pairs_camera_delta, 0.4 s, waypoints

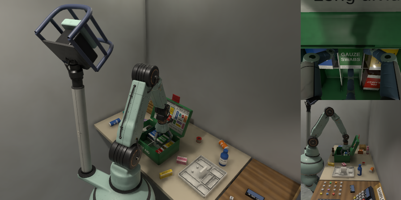R 79 267 1319, 2 85 53, 21 51 -83, 72, tips 0 -44 147, 38 22 146, -38 22 146. Base. Camera 962, -1 -86 -51

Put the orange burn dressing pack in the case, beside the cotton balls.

position x=-5 y=-21 z=-13 grip=+1 thumb thumb_x=+0 thumb_y=+0 thumb_z=+0 index index_x=+0 index_y=+0 index_z=+0 middle middle_x=+0 middle_y=+0 middle_z=+0 | base forward=+0 left=+0 turn_left=+0.0
